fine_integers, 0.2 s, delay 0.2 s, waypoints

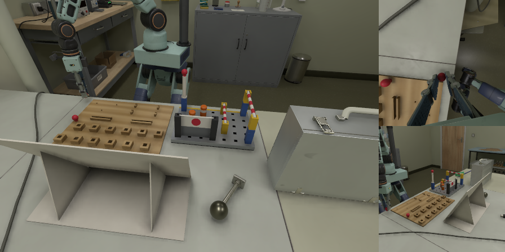R 408 -226 52, 1 -1 -100, -86 -51 0, 22. Base. Camera 1093 473 533, -76 -18 -63, -26 97 3
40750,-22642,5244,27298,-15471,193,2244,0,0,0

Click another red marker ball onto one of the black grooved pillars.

41555,-19443,13373,28434,-13342,85,1263,58,-29,0
